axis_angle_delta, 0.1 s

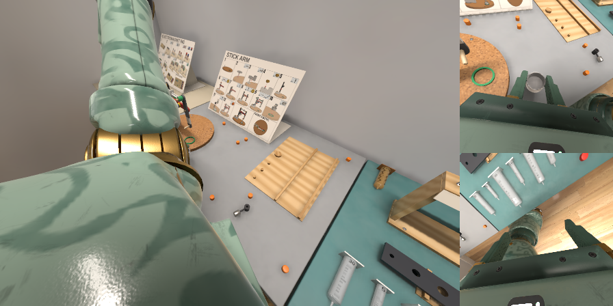R 346 -222 254, 0 0 -100, 0 -100 0, 110. L 172 495 66, 75 -21 -62, -27 -96 0, 35. Base. Head 66 46. Camera 161 74 456, 28 64 -72, 91 -41 0

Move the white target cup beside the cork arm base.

right position: 0.0 0.0 0.0
left position: -1.4 4.4 0.4; rotation: 0.05 0.04 1.00 16.5; gripper: 3.3
base: 0.0 0.0 0.0
